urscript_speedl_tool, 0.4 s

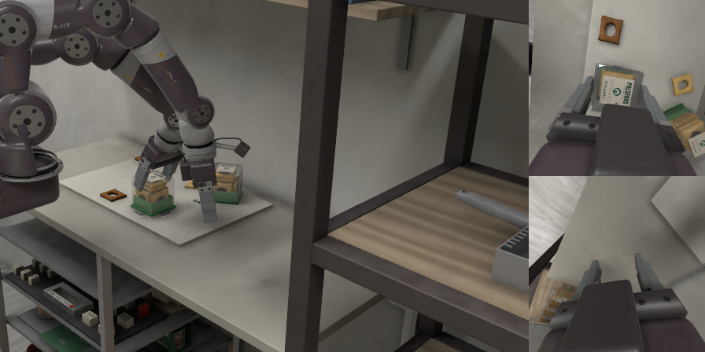R -89 651 1375, 14 99 2, -12 0 99, 62. L -247 706 1648, -33 90 29, 67 0 75, 80. Base. Camera 796, 2 38 92, 100 -5 0

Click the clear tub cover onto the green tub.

speedl(in_tool([0.000, 0.000, 0.000, 0.00, 0.00, 0.00]), a=5) # right
rq_move(84) # right
speedl(in_tool([-0.003, 0.001, 0.006, 0.00, 0.00, 0.00]), a=5) # left
rq_move(1) # left
set_base([0.000, 0.000, 0.000])
